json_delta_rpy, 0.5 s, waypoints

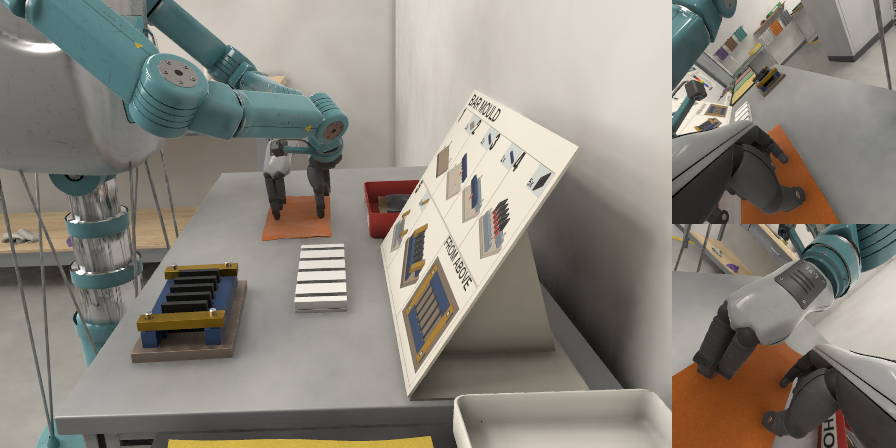R 474 -52 19, 0 0 -100, 0 100 0, 25, tips 15 19 124, 15 74 125, 6 44 74. L 388 -54 19, 0 0 -100, 0 100 0, 24, tips 15 -20 124, 15 -74 125, 7 -44 74. Base. Camera 508 -1170 383, 0 94 -34, 100 -1 -3

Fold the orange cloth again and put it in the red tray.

{"right": {"position": {"x": 0.7, "y": 0.0, "z": -5.1}, "rotation": {"roll": 0.0, "pitch": -0.1, "yaw": 0.0}, "thumb": {"thumb_x": 0.1, "thumb_y": -0.2, "thumb_z": 0.0}, "index": {"index_x": -0.1, "index_y": 0.1, "index_z": -0.4}, "middle": {"middle_x": -0.1, "middle_y": 0.1, "middle_z": -0.1}}, "left": {"position": {"x": 0.1, "y": 0.1, "z": -4.1}, "thumb": {"thumb_x": 0.1, "thumb_y": -0.2, "thumb_z": 0.0}, "index": {"index_x": 0.0, "index_y": -0.4, "index_z": 0.0}, "middle": {"middle_x": -0.1, "middle_y": 0.3, "middle_z": -0.6}}, "base": {"forward": 0.1, "left": 0.0, "turn_left": 0.0}}
